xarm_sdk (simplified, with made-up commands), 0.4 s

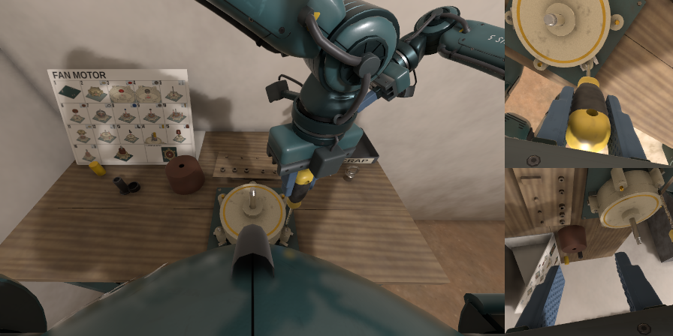R 507 -205 255, -20 72 -66, -97 -26 1, 52. L 299 -78 229, 1 1 -100, 32 -95 -1, 31. Base. Head 0 49. Camera 108 0 490, 66 0 -75, 0 -100 0
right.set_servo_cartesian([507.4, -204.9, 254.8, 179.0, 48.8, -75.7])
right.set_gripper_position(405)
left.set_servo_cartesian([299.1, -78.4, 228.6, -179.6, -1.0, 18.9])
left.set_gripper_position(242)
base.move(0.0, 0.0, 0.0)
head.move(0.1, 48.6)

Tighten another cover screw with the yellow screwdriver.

left.set_servo_cartesian([291.4, -79.5, 227.0, -179.3, -1.5, 67.4])
left.set_gripper_position(2)
base.move(-0.1, 0.0, 0.0)
